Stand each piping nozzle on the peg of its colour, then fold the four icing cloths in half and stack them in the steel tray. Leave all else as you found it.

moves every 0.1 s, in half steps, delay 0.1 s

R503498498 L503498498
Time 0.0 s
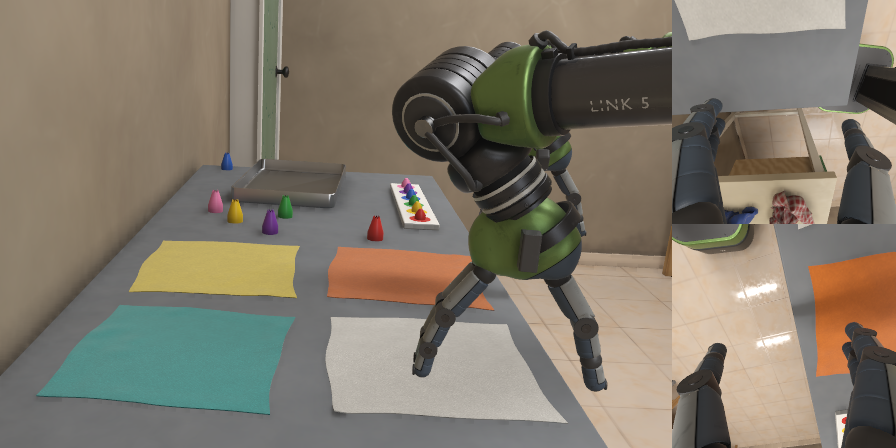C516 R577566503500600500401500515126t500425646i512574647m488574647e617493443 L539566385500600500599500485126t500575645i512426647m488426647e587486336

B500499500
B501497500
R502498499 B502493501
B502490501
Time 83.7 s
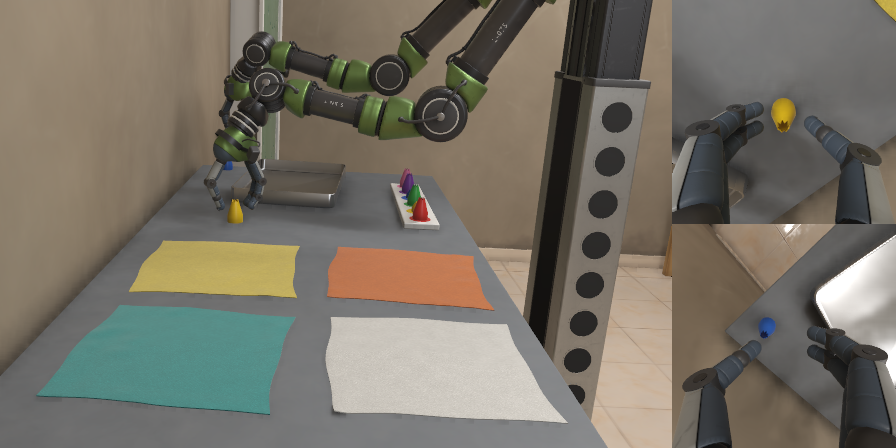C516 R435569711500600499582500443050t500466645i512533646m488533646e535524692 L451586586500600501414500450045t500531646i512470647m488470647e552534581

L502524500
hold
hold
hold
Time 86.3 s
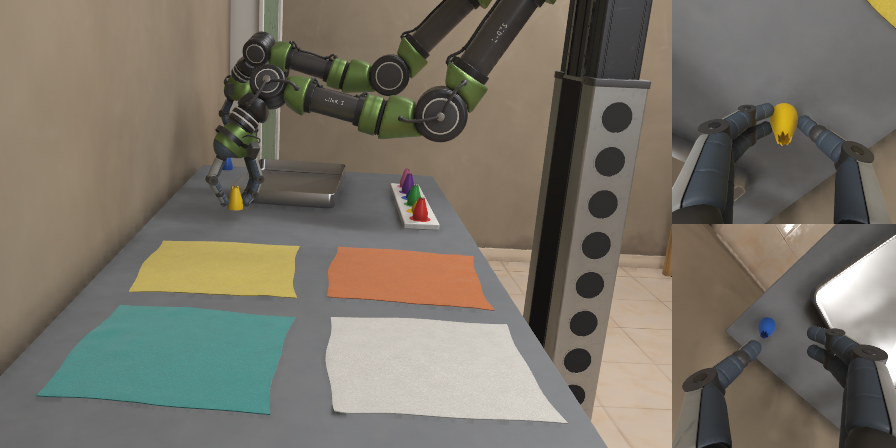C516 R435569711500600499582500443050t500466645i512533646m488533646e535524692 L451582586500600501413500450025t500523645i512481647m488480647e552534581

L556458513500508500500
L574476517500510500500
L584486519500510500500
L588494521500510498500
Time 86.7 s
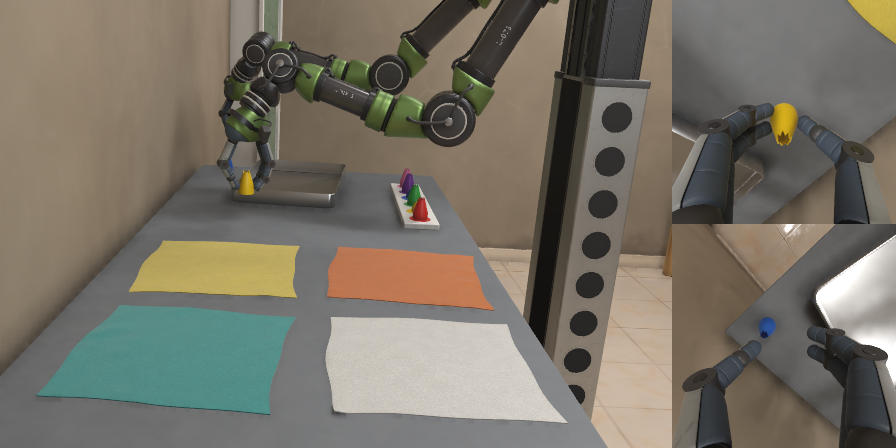C516 R435569711500600499582499443050t500466645i512533646m488533646e535524692 L458575588499600501412500453025t500523645i512481647m488480647e557537581

L590498521500510498500
L590500523500510498500
L592500523500512500500
L592500521500512500500
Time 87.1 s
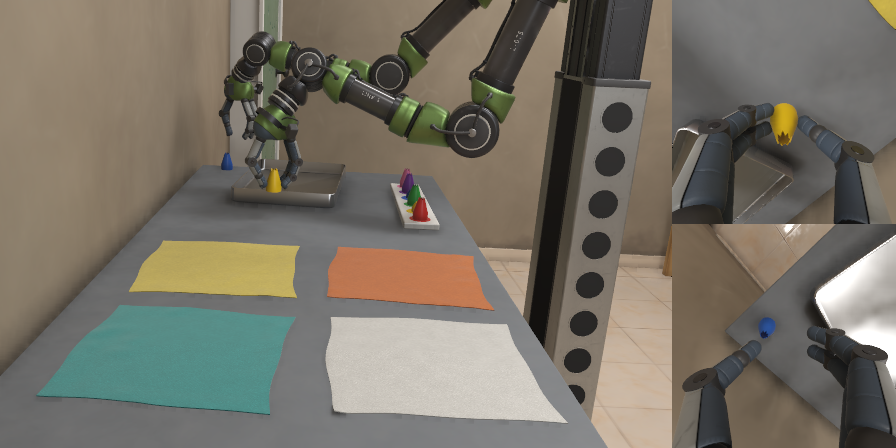C516 R435569711500600499582499443050t500466645i512533646m488533646e535524692 L472574591500600500409500458025t500523645i512481647m488480647e569542580

L592498521500512500500
L592500521500510498500
L590500523500510498500
L590500521500510500500
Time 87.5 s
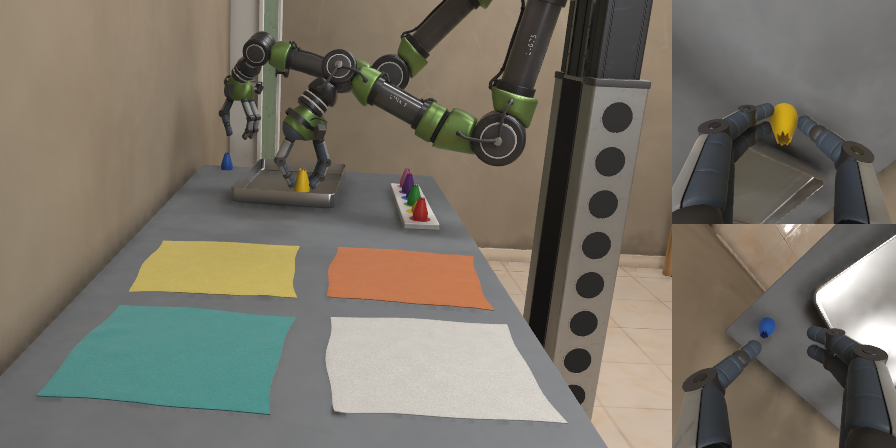C516 R435569711500600499582500443050t500466645i512533646m488533646e535524692 L486574595499600500407500464025t500523645i512481647m488480647e582545578

L590500523500512500500
L592498521500512500500
L592498521500510498500
L592498521500510498500
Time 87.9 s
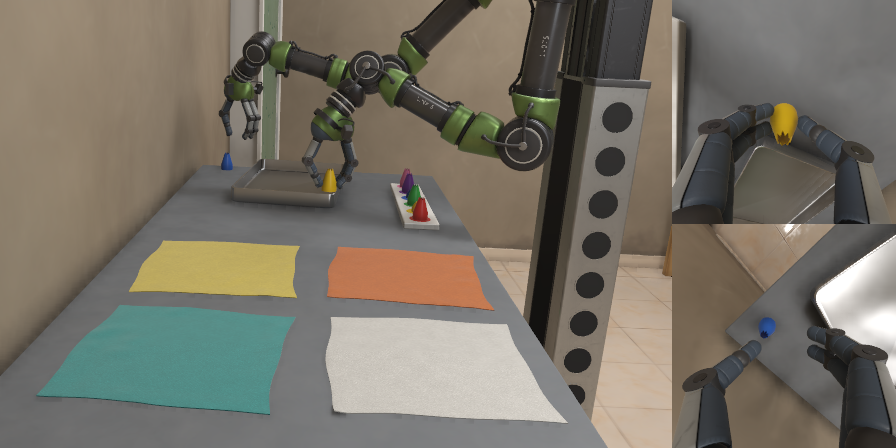C516 R435569711500600499582499443050t500466645i512533646m488533646e535524692 L500574599499600500405499470025t500523645i512481647m488480647e595546575

L590500521500510500500
L590500521500512500500
L590500521500512500500
L590498521500510498500
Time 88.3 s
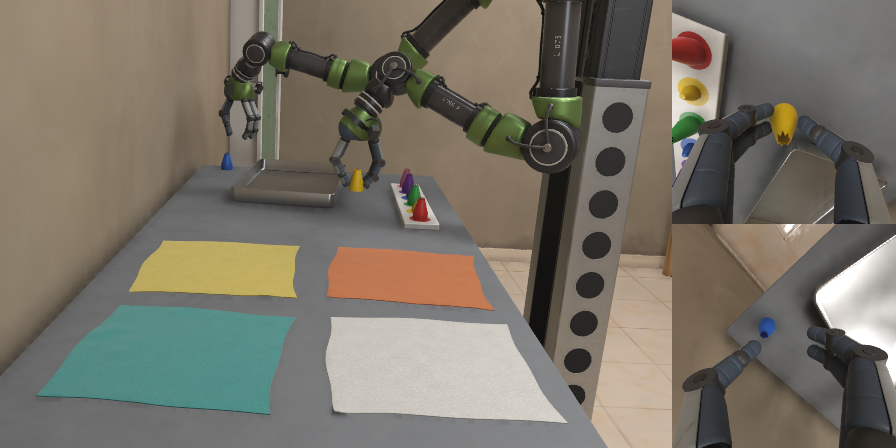C516 R435569711500600499582499443050t500466645i512533646m488533646e535524692 L515574602499600500403499476025t500523645i512481647m488480647e606545570

L590498521500510498500
L588500521500510500500
L586500521500510500500
L582500519500508500500
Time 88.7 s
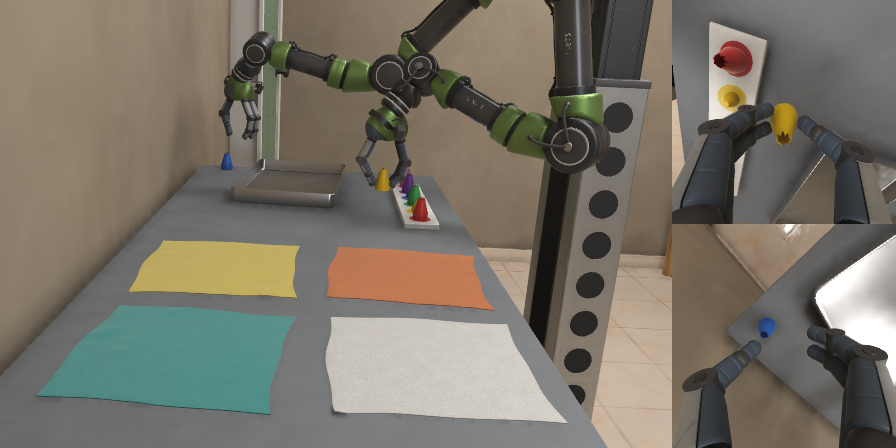C516 R435569711500600499582500443050t500466645i512533646m488533646e535524692 L529574606500600499402500481025t500523645i512481647m488480647e614543562

L576500517500506498500
L568506517
L558510515
L544518511
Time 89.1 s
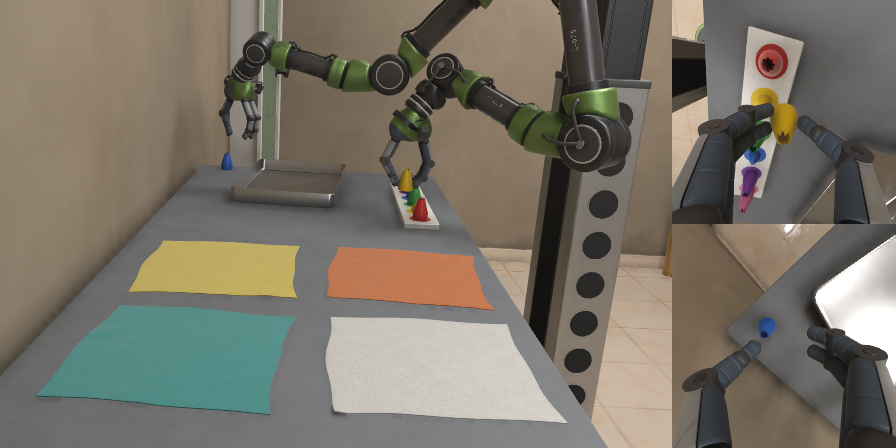C516 R435569711500600499582500443050t500466645i512533646m488533646e535524692 L541574609500600499401499485025t500523645i512481647m488480647e617540552

L530524506
L518522504
L510518502502500500500
hold
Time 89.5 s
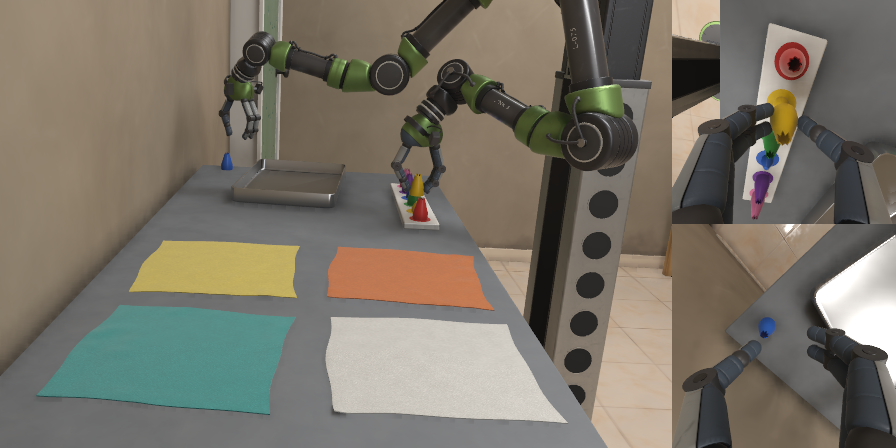C516 R435569711500600499582500443050t500466645i512533646m488533646e535524692 L547578611500600499401500485025t500523645i512481647m488480647e617539548

hold
hold
hold
L502502500
L502508500
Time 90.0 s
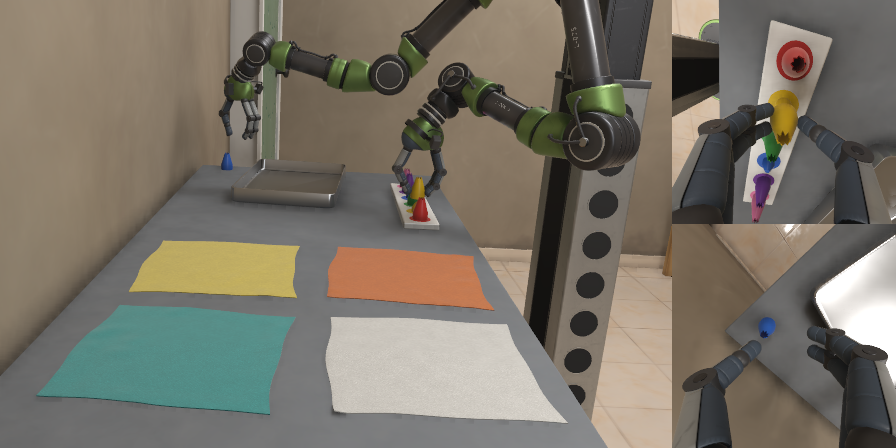C516 R435569711500600499582500443050t500466645i512533646m488533646e535524692 L547579611500600500401500485025t500523645i512481647m488480647e618539547

L502512500
L502514500
L502514500
L502514500
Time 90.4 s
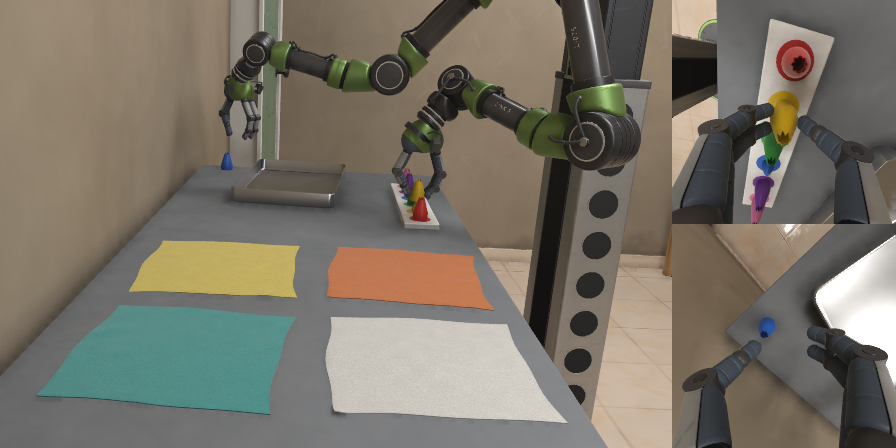C516 R435569711500600499582500443050t500466645i512533646m488533646e535524692 L547581611500600500401500485025t500523645i512481647m488480647e618539547

L502514500
L502514500
L502514500
L502514500
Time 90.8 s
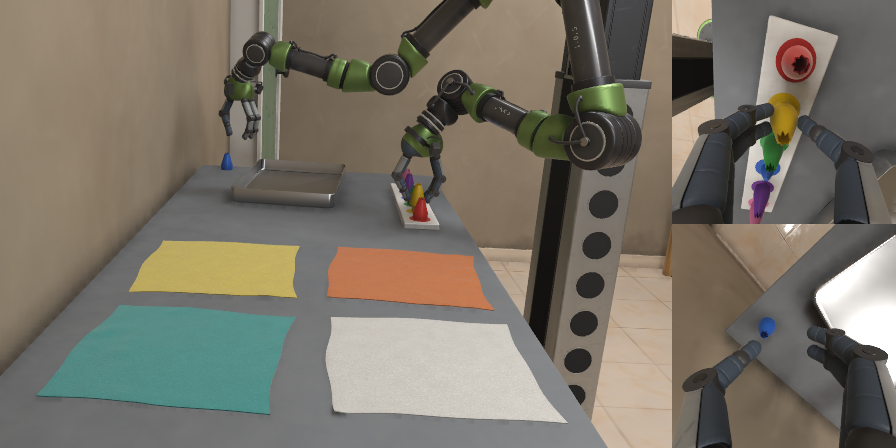C516 R435569711500600499582500443050t500466645i512533646m488533646e535524692 L547583611500600500401500485025t500523645i512481647m488480647e618539547

L504514500
L504516498
L502514498
L502510500
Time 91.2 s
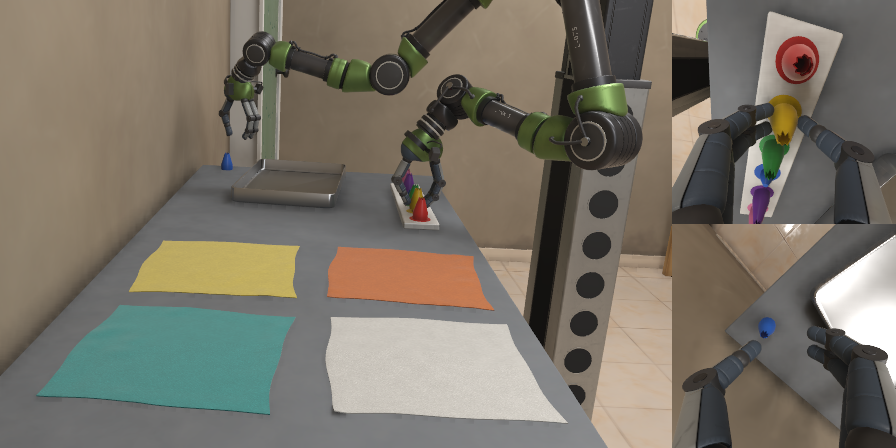C516 R435569711500600499582500443050t500466645i512533646m488533646e535524692 L547586611500600500401500485025t500523645i512481647m488480647e618538546

hold
hold
hold
Li500503499m500502500
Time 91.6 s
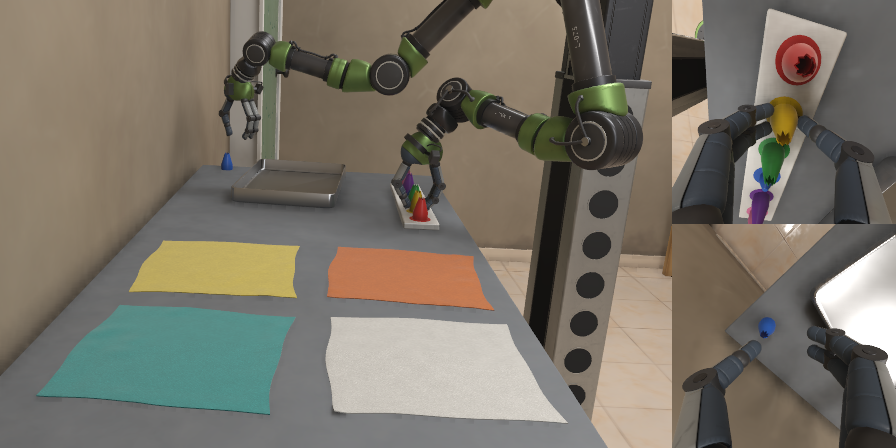C516 R435569711500600499582500443050t500466645i512533646m488533646e535524692 L547587611500600500401500485027t500524645i512480647m488480647e618538546

Lt500499500i500501500m500501500
Lt500501500i500499500m500499500
Lt500502500i500498500m500498500
Lt500503500i500497500m500497500
Lt500504500i500496500m500496500
Lt500507500i500491500m500492500
Lt500505500
hold
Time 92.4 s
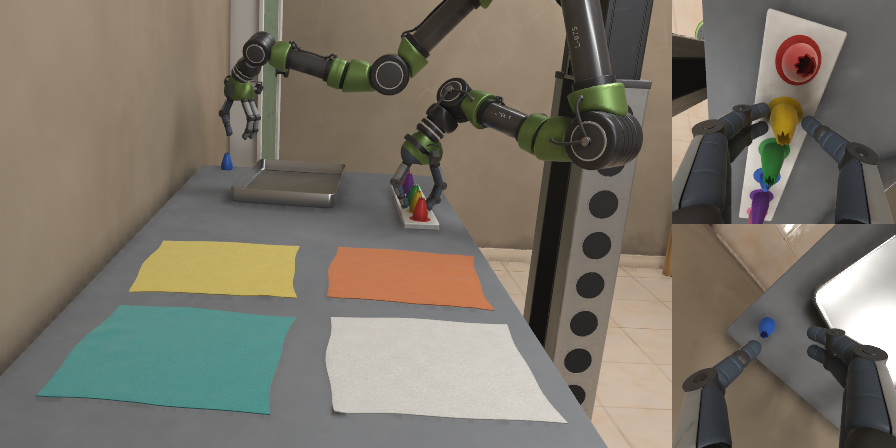C516 R435569711500600499582500443050t500466645i512533646m488533646e535524692 L547587611500600500401500485038t500530645i512474647m488474647e618538546

hold
Lm500499500
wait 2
L502492498
L502478498
L502464498
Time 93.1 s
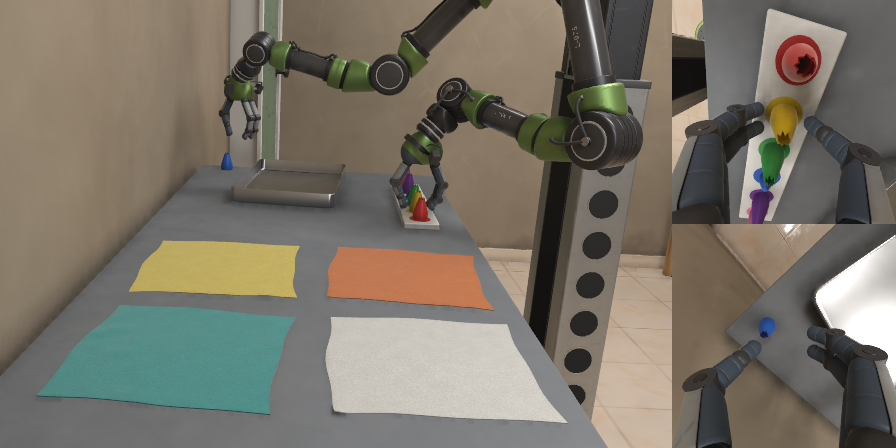C516 R435569711500600499582500443050t500466645i512533646m488533646e535524692 L547587611500600500401500485044t500531645i512470647m488471647e618538546

L502450500
L502448500
L502450502
L502462500
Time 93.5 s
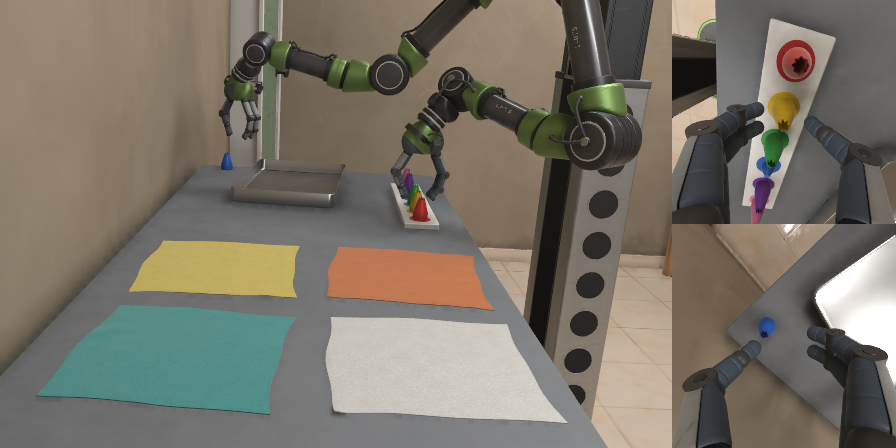C516 R435569711500600499582500443050t500466645i512533646m488533646e535524692 L547580611500600500401500485044t500531645i512470647m488471647e618539547

hold
hold
hold
L502498500
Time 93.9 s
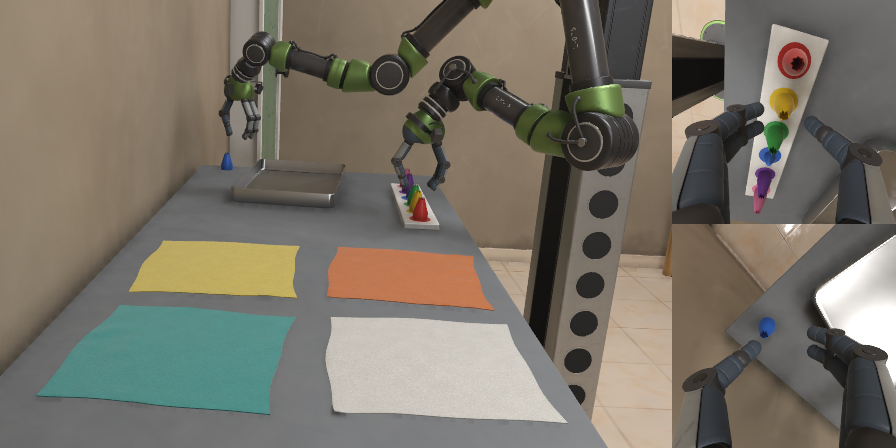C516 R435569711500600499582500443050t500466645i512533646m488533646e535524692 L547575611500600500401500485044t500531645i512470647m488471647e617539547

hold
Rt500503500i500497500m500497500
R500500500t500506499i500496499m500496499 L498498500
R498502500t500503500i500497500m500497500 L492498498
R494504502t500507499i500495500m500495500 L484498496500502500500
R492508504t500513497i500490499m500490499 L478496494
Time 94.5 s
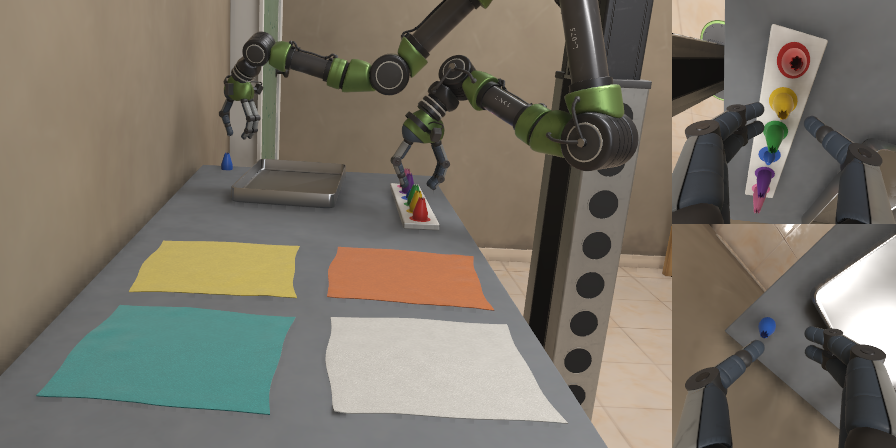C516 R435569711500600499582500443043t500470645i512530646m488530646e534524692 L547575611500600500401500485044t500531645i512470647m488471647e617539548

R488512506t500498501i500500501m500500501 L470494494
R486516506 L462492493500502502500
R482518506500498500500 L456492493
R482520506i500503500m500503500 L454492491500502500500
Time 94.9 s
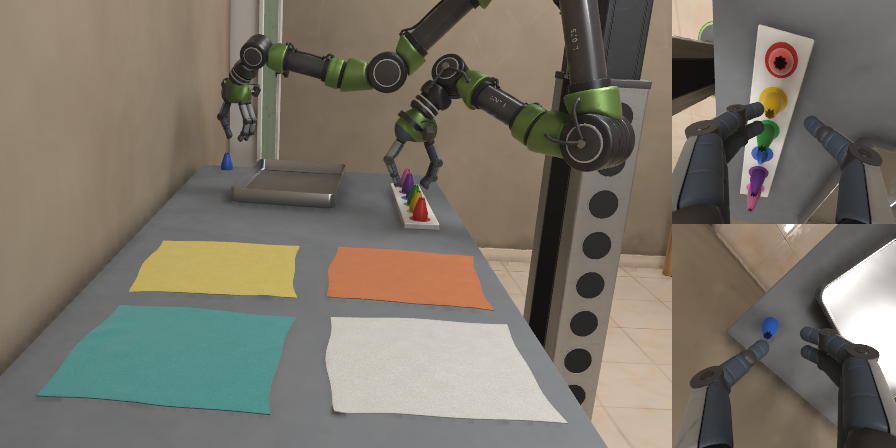C516 R433571712500600499582499443038t500472645i512527647m488527647e533522692 L542575610500600500401500486044t500531645i512470647m488471647e618540552

R482522506t500499500 L452490489500502500500
R484522506 L452490489
R486524504502498502500 L452490489500502502500
R488526504 L452490491500502502500
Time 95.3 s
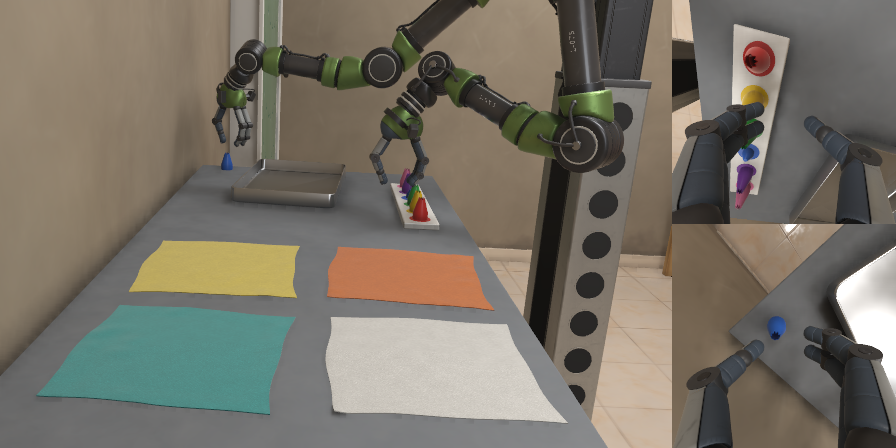C516 R429575713501600499583499444044t500469646i512530647m488530647e530519693 L534573608500600500401500487044t500531645i512470647m488471647e616542558

R490526502 L452490491
R492528502 L452490491500504500500
R496530502 L450490489
R498530502 L450490489
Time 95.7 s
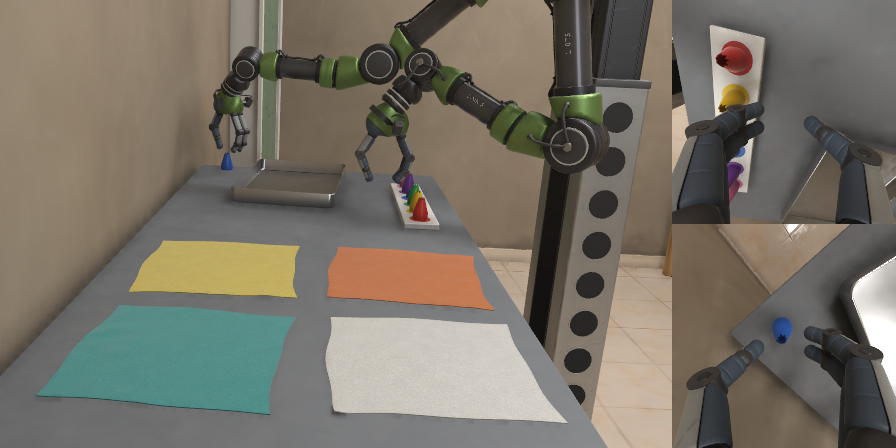C516 R427579714500600500583500445044t500469646i512530647m488530647e528517693 L526572607500600500401500489044t500531645i512470647m488471647e612544564

R500530500 L450490489500502502500
R500528500 L452490489500502502500
R502528500 L454492489
R502526500 L458492491500502500500
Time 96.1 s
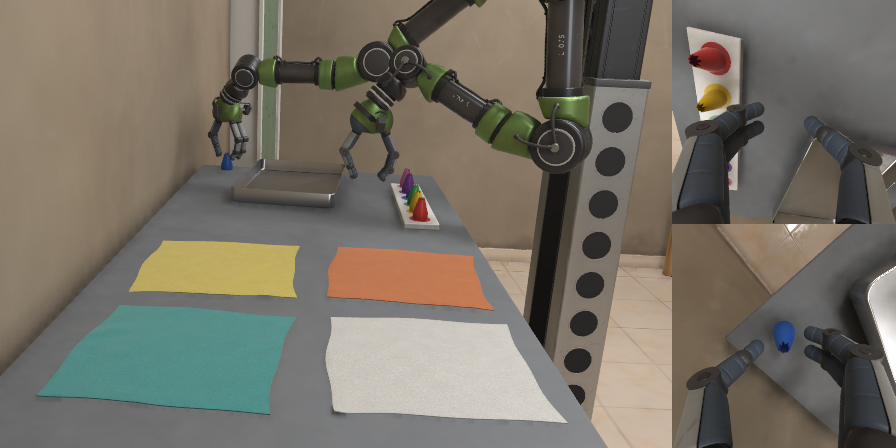C516 R426584714500600500583500445044t500469646i512530647m488530647e526516693 L518570605500600500400500490044t500531645i512470647m488471647e607545568

R502524500 L462492491
R502520498 L468492494500502500500
R502514498 L476494494
R504508498 L484496496
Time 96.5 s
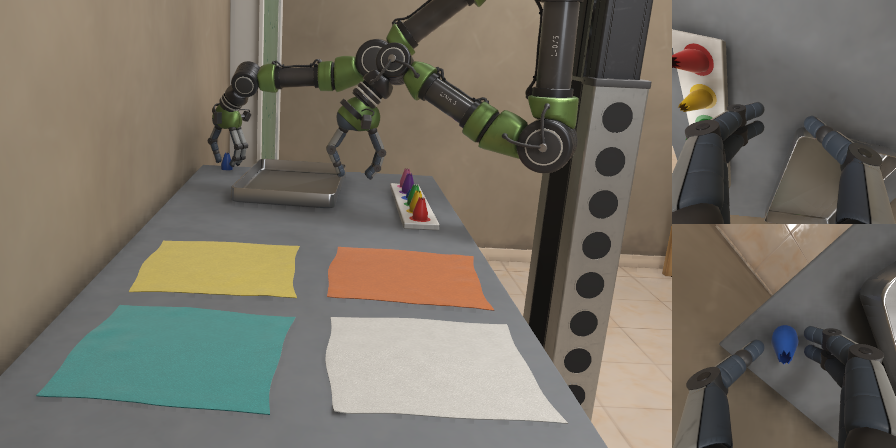C516 R426589714500600500583500445044t500469646i512530647m488530647e525515694 L511569604500600500400500491044t500531645i512470647m488471647e602545572

hold
hold
R502498500
hold
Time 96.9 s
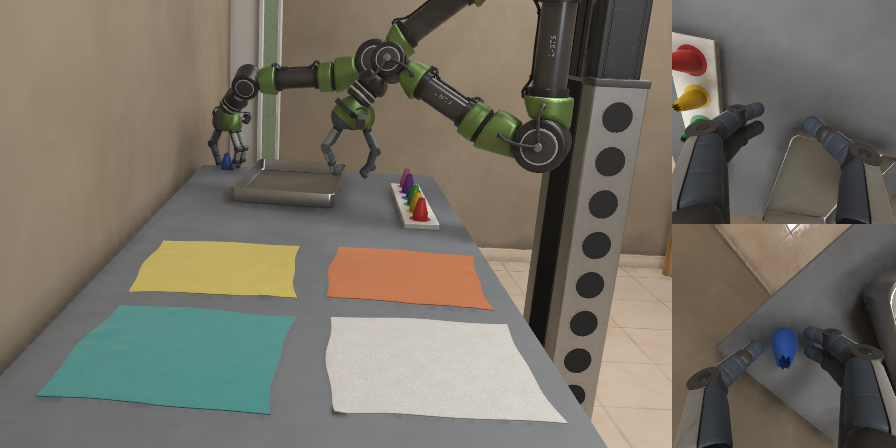C516 R426590714500600500583500445044t500469646i512530647m488530647e525515694 L509569604500600500400500492044t500531645i512470647m488471647e600546573

hold
Rt500501500i500499500m500499500
Rt500505500i500491500m500491500
Ri500489500m500489500
Rt500505500i500495500m500495500
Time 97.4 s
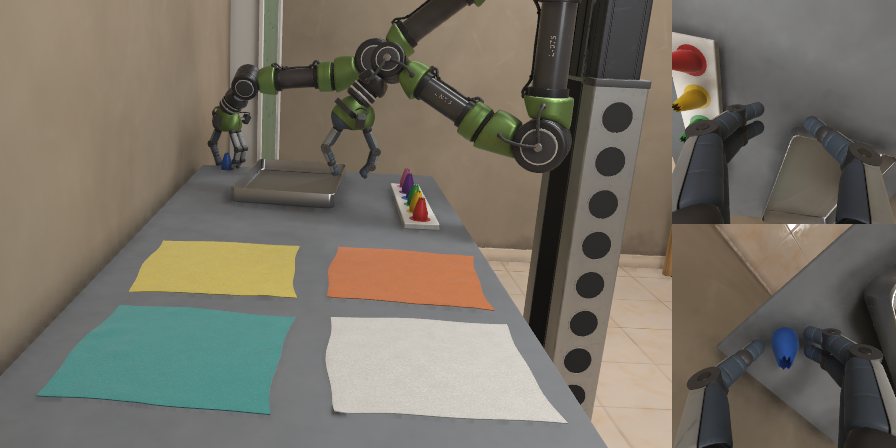C516 R426590714500600500583500445041t500470646i512528647m488528647e525515694 L509569604500600500400500492044t500531645i512470647m488471647e600546573

Rt500506500i500496500m500496500
Rt500505500i500498500m500498500
Rt500503499i500497499m500497499
Rt500502499i500496499m500496499
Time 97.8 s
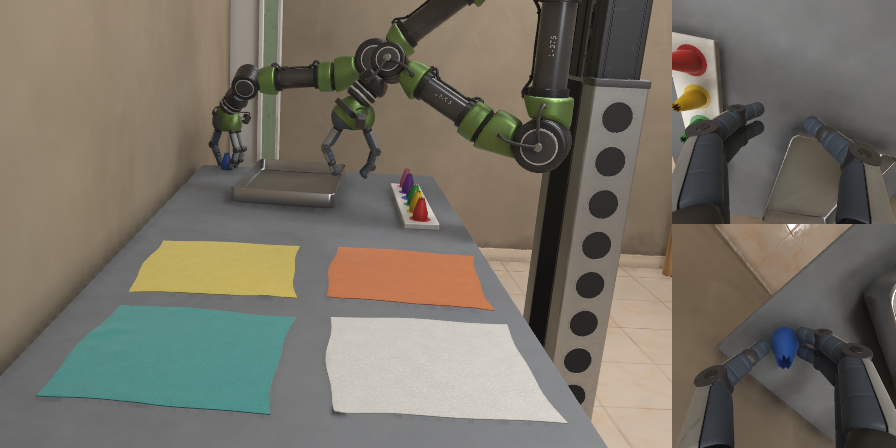C516 R426590714500600500583500445027t500477646i512521647m488521647e525515694 L509569604500600500400500492044t500531645i512470647m488471647e600546573

Rt500503499i500496499m500495499
Rm500496499
hold
Ri500498500m500498500
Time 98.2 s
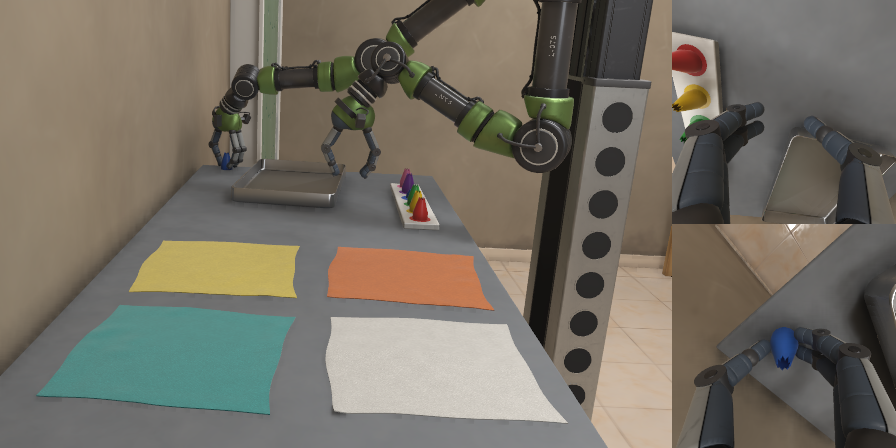C516 R426590714500600500583500445025t500477645i512519646m488519646e525515694 L509569604500600500400500492044t500531645i512470647m488471647e600546573

hold
hold
hold
R504496498
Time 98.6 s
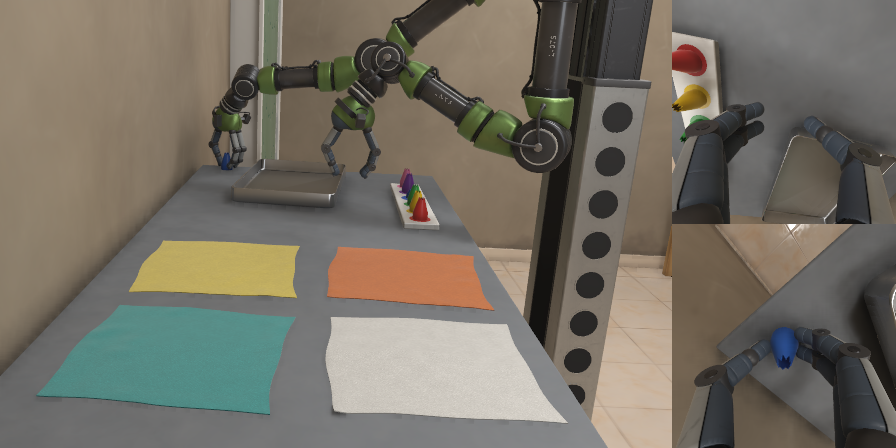C516 R426590714500600500583500445025t500477645i512520647m488520647e525515694 L509569604500600500400500492044t500531645i512470647m488471647e600546573

R504492498
R502484498
R502476500
R502468500
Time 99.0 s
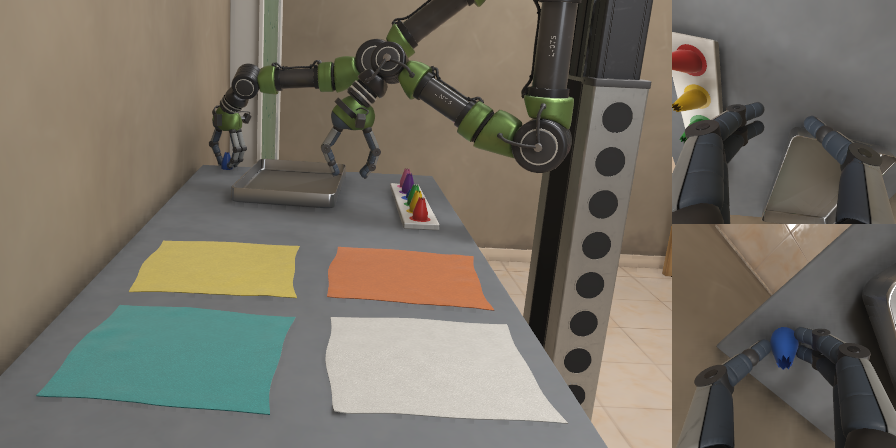C516 R426589714500600500583500445025t500477645i512520647m488520647e525515694 L509569604500600500400500492044t500531645i512470647m488471647e600546573

R504462500
R504452498
R506446498
R512442492
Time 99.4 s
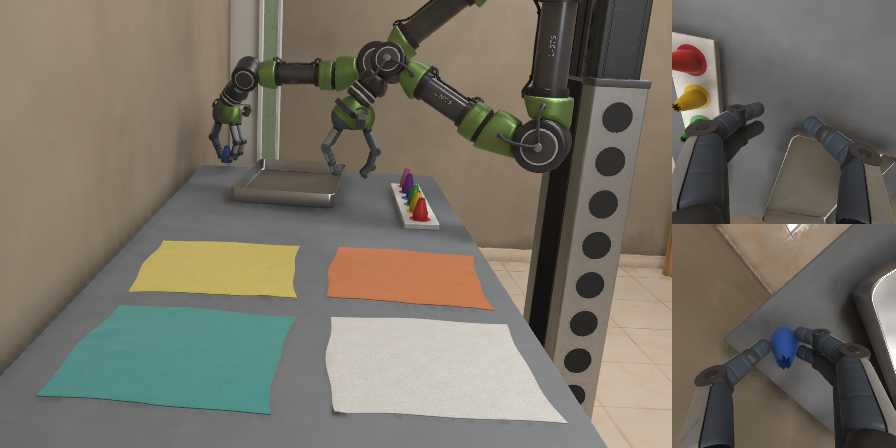C516 R426584714500600500583500445025t500477645i512520647m488520647e527516693 L509569604500600500400500492044t500531645i512470647m488471647e600546573

R524442486
R540456475500496500500
R556470467500494500500
R569486459500492498500
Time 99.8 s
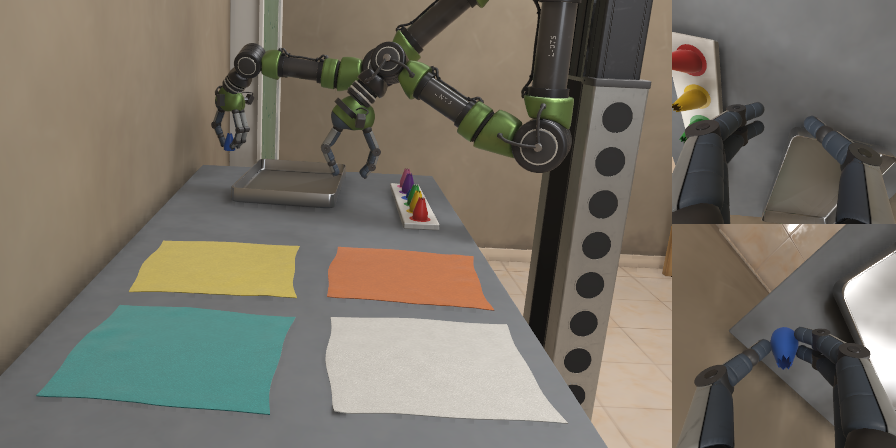C516 R429575712499600500583501445025t500477645i512520647m488520647e530520692 L509569604500600500400500492044t500531645i512470647m488471647e600546573

R575492455500492498500
R577496453500492498500
R579498453500490500500
R581500451500490500500
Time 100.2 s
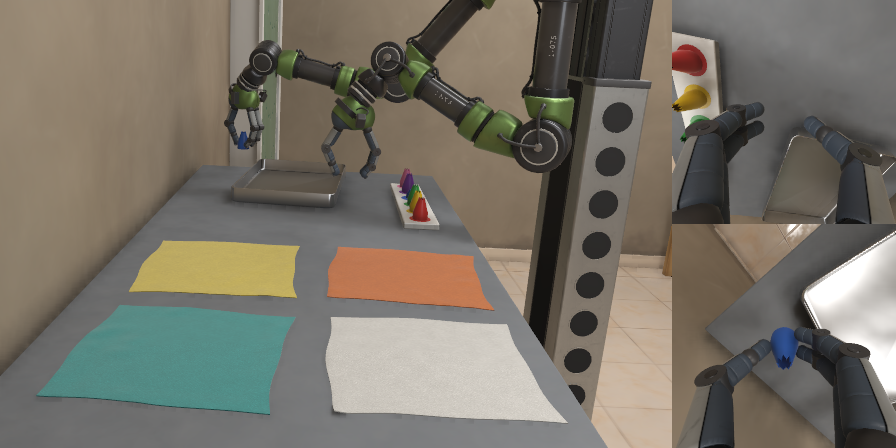C516 R440574706500600500586500449025t500477645i512520647m488520647e541529689 L509569604500600500400500492044t500531645i512470647m488471647e600546573

R583500453498490500500
R583498451498490498500i500497499m500496499
R581498451500490498500
R581498451500490498500
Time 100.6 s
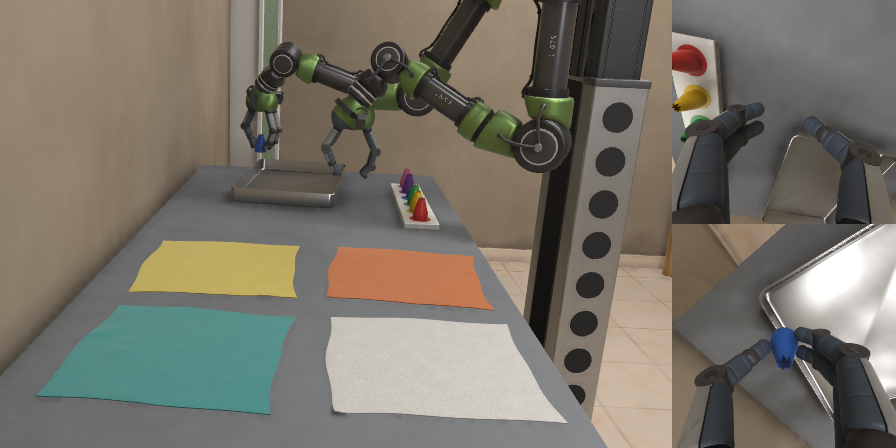C516 R453574698500600500589500453025t500477645i512520647m488520647e553536686 L509569604500600500400500492044t500531645i512470647m488471647e600546573

R581500451500492500500
R581498451500492500500
R581498453500490500500
R581498453500490500500
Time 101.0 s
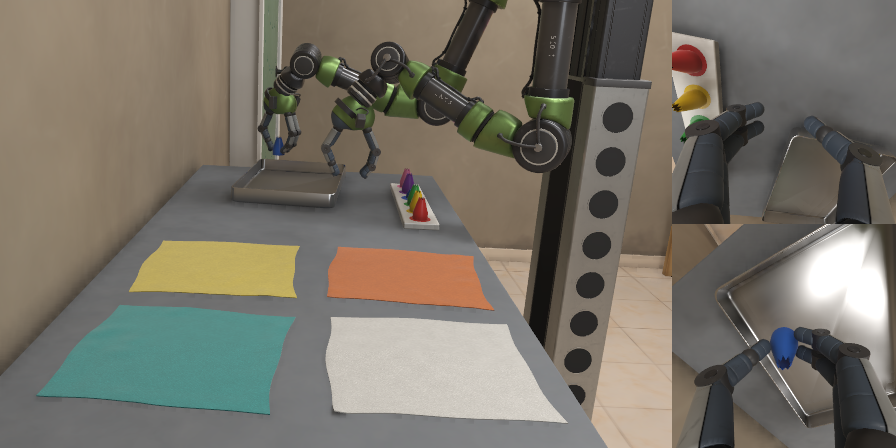C516 R466574690500600500591500458025t500477645i512519647m488519647e565541684 L509569604500600500400500492044t500531645i512470647m488471647e600546573

R581500453500490500500
R583500451498490498500
R583500451498490498500
R581498451500490498500
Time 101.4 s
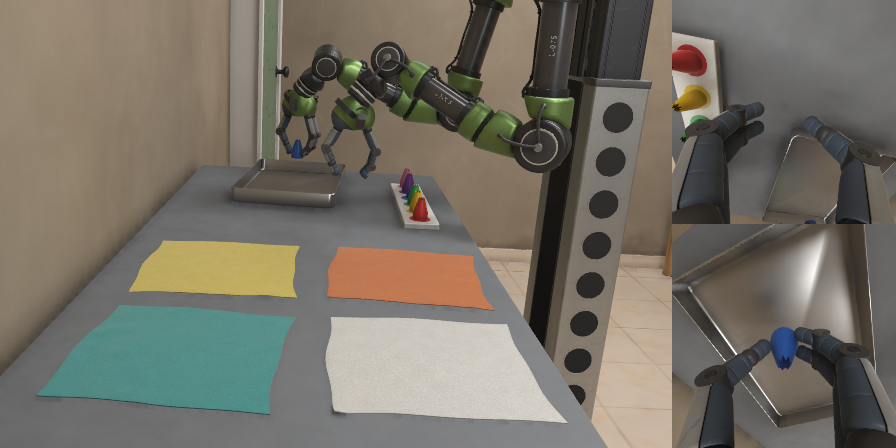C516 R478574682499600500593501463025t500477645i512519647m488519647e577544683 L509569604500600500400500492044t500531645i512470647m488471647e600546573

R581500451500490500500
R581500453500490500500
R583500453500492500500
R583498453500492498500
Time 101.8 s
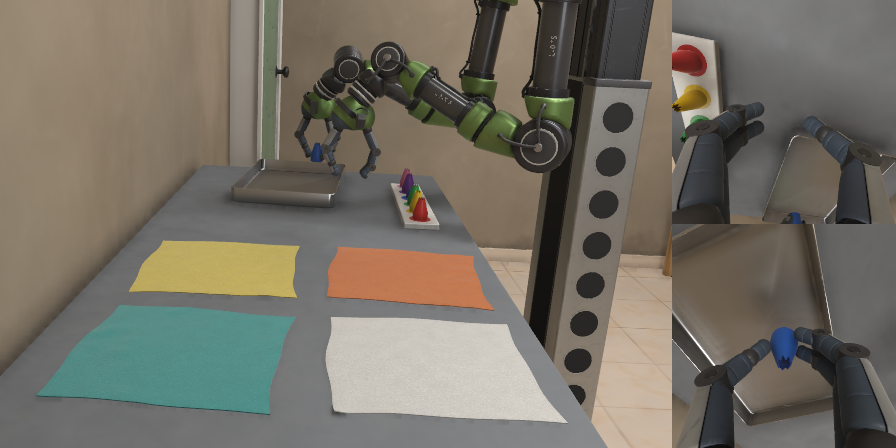C516 R491574675500600500595500469025t500477645i512519647m488519647e589545684 L509569604500600500400500492044t500531645i512470647m488471647e600546573

R581498451500490498500
R581498451498490498500
R581500453498490500500
R581500453498490500500
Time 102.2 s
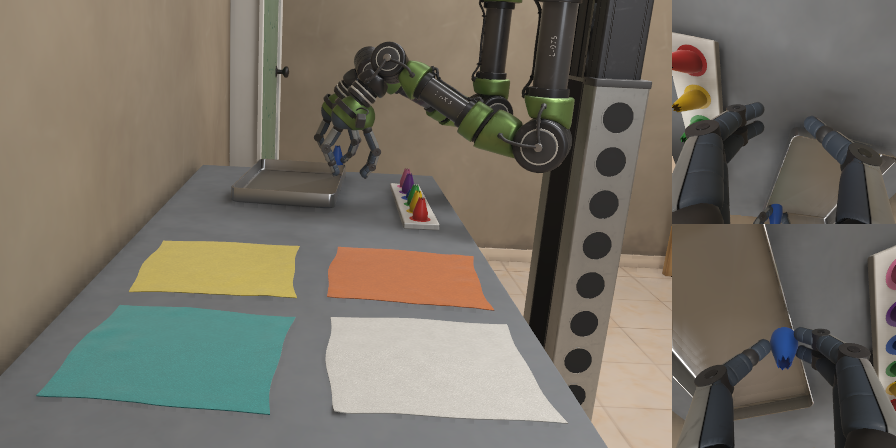C516 R504574667500600500596500473025t500477645i512519647m488519647e599546686 L509569604500600500400500492044t500531645i512470647m488471647e600546573

R581500453500490500500
R581498451500490500500
R581498451500492500500
R581500453500492498500
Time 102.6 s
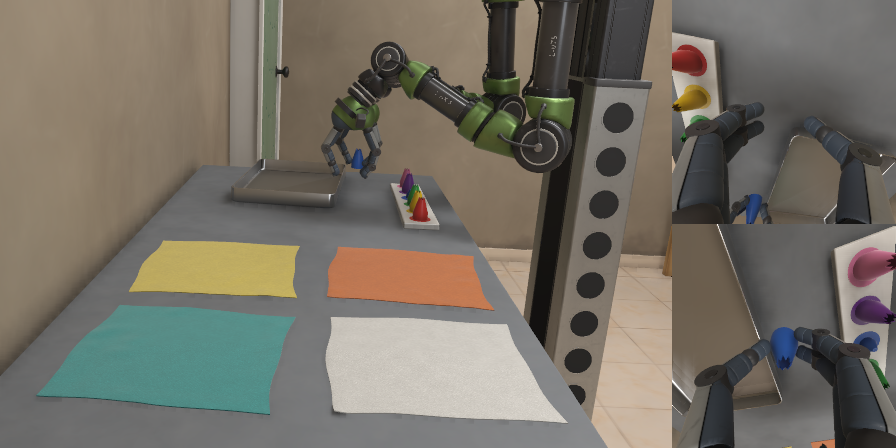C516 R517574659500600500598500479025t500477645i512519647m488519647e608544692 L509569604500600500400500492044t500531645i512470647m488471647e600546573

R579500455498492498500
R575500455498490498500
R573498457498490500500
R569498459
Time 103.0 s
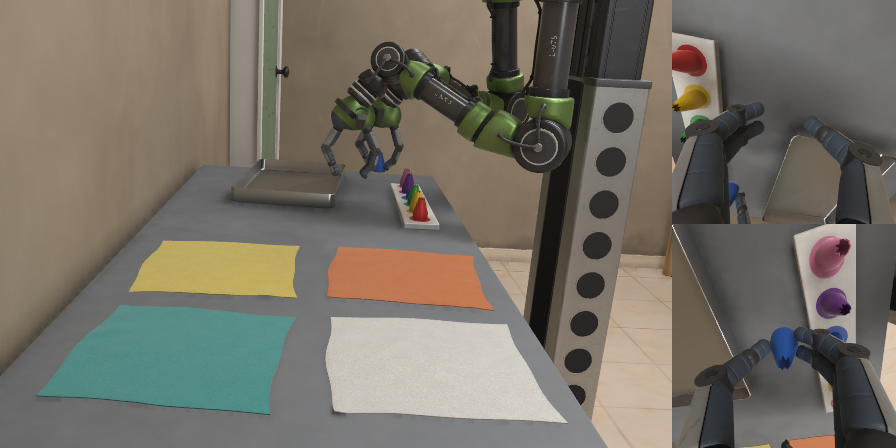C516 R529574652500600500599500483025t500477645i512519647m488519647e612543699 L509569604500600500400500492044t500531645i512470647m488471647e600546573

R567500463500496500500
R561502465
R554504469
R546510473
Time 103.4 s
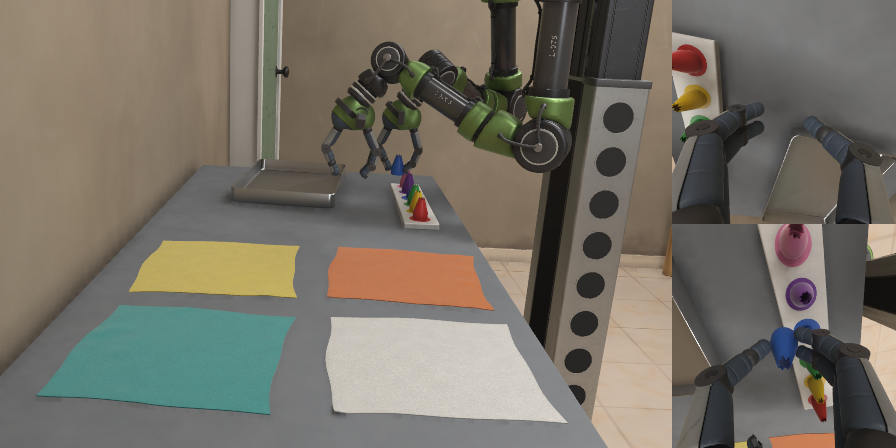C516 R540574645500600500599500486025t500477645i512519647m488519647e612542705 L509569604500600500400500492044t500531645i512470647m488471647e600546573

R536518479
R526524484
R516524492
R510520496
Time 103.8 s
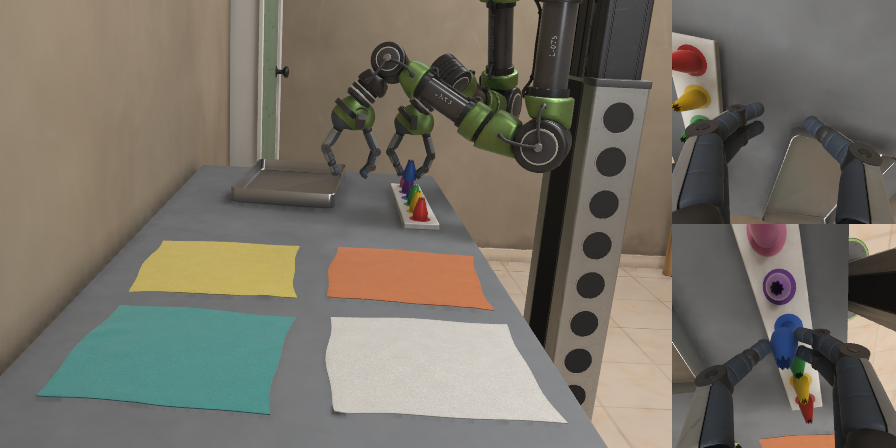C516 R546576641500600500599500486025t500477645i512519647m488519647e610541709 L509569604500600500400500492044t500531645i512470647m488471647e600546573

R506514498
hold
hold
hold
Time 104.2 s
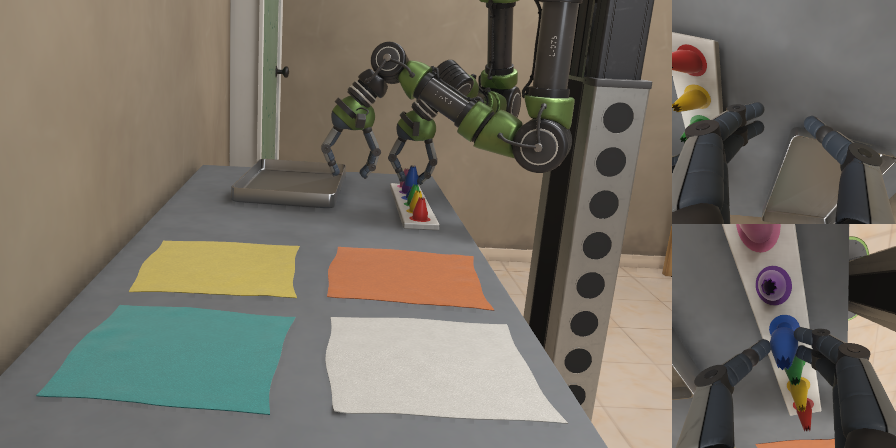C516 R547579641500600500599500486025t500477645i512519647m488519647e610541710 L509569604500600500400500492044t500531645i512470647m488471647e600546573

hold
R500502500
R500504500
R502508500
R502512498
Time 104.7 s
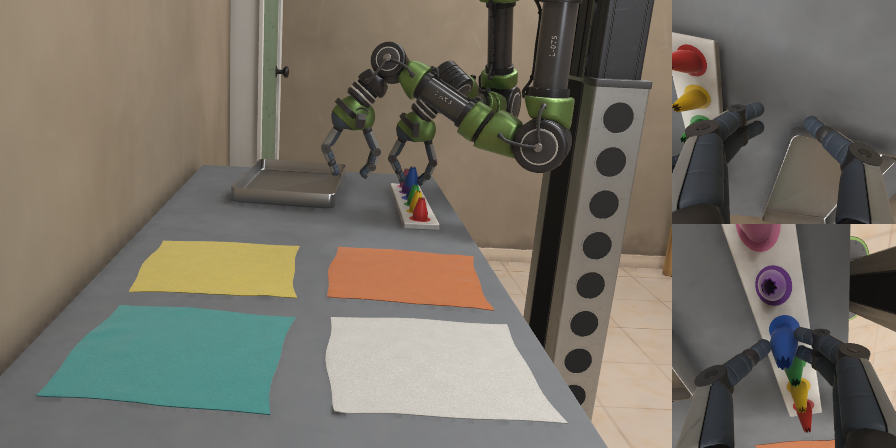C516 R547579641500600500599500486025t500477645i512519647m488519647e610541709 L509569604500600500400500492044t500531645i512470647m488471647e600546573

R502514498
R502514498
R502514500
R502514500
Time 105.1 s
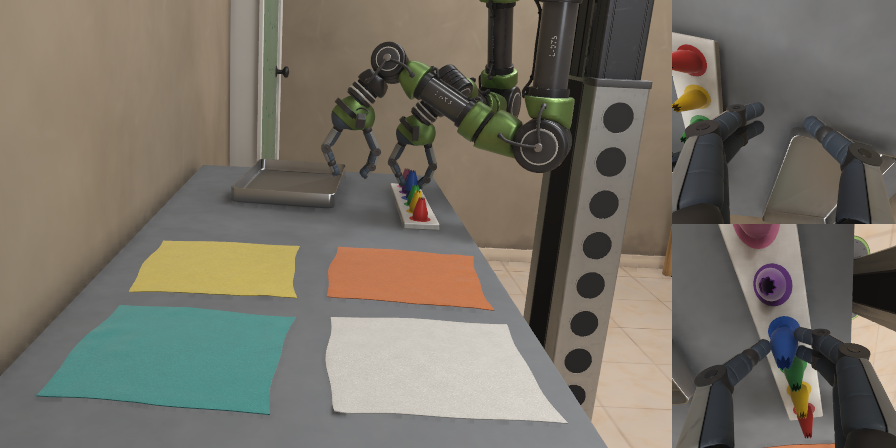C516 R547582641500600500599500486025t500477645i512519647m488519647e610541710 L509569604500600500400500492044t500531645i512470647m488471647e600546573

R502516500
R502514500
R502514500
R502514500
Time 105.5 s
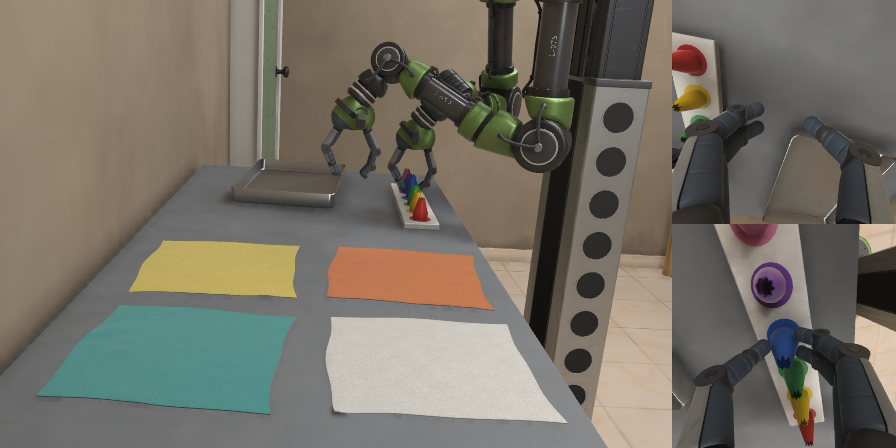C516 R547584641500600500599500486025t500477645i512519647m488519647e610541710 L509569604500600500400500492044t500531645i512470647m488471647e600546573

R502514500
R500512500
hold
hold
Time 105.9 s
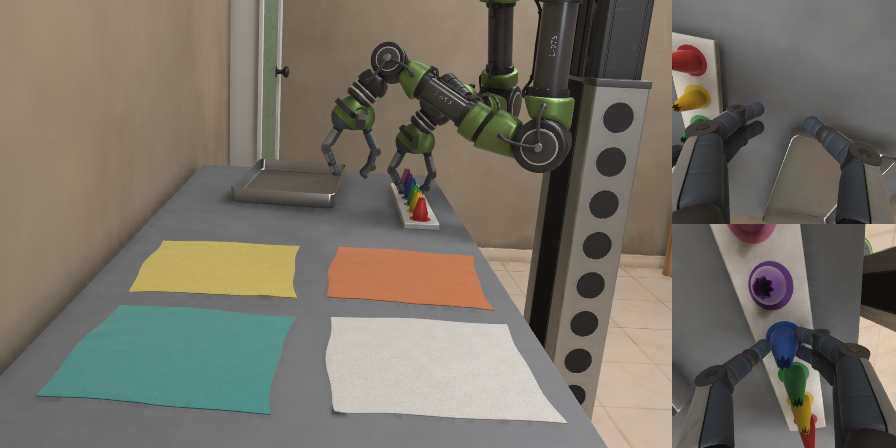C516 R547586641500600500599500486025t500477645i512519647m488519647e611541711 L509569604500600500400500492044t500531645i512470647m488471647e600546573

hold
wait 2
R502500500
hold
hold
